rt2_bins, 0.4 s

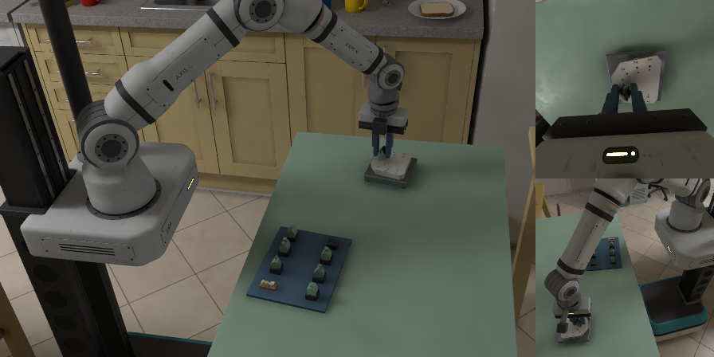R 602 337 63, 1 1 -100, 98 -19 0, 20. Base. Camera 657 -979 968, -21 77 -60, 98 21 -8

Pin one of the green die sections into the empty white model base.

0 128 128 120 128 128 128 255 128 128 128
